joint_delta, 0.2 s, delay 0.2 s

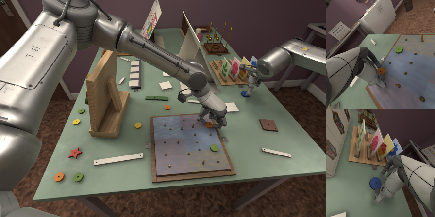R joints 79 51 -79 66 -117 58 -123, 801 -261 33, 0 0 -100, 97 -26 0, 33, tips 14 17 124, 16 85 126, 7 47 80, -11 44 71. L joints 99 35 -102 105 119 -28 -33, 542 -79 29, 0 0 -100, 21 98 0, 12, tips 17 -32 122, 18 -72 123, 7 -48 70, -11 -46 62. Torso joints 615. Base. Head 12 46. Camera 135 16 515, 68 15 -72, 21 -98 0

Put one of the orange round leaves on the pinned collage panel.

R500500500499500500500499t500500500m500500499r500500500 L495499496500495505501497t500499500i500501500m500500499r500500500
